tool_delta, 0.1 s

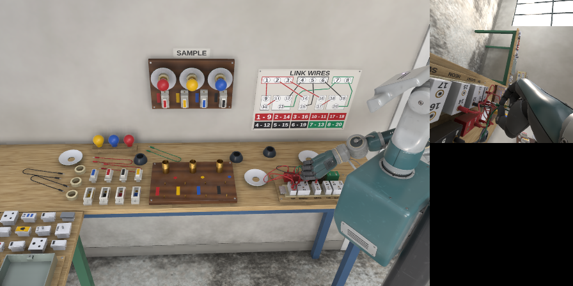R 358 965 1038, -66 61 45, -57 0 -82, 0, tips 17 38 107, 19 52 109, 6 45 63, -10 42 56, -22 42 51. Base. Camera 1916, 2 63 78, 100 -3 0

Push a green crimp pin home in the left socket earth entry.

R509502501510496506500t505527479i506475477m500500501r500500501l500500500 B500500500
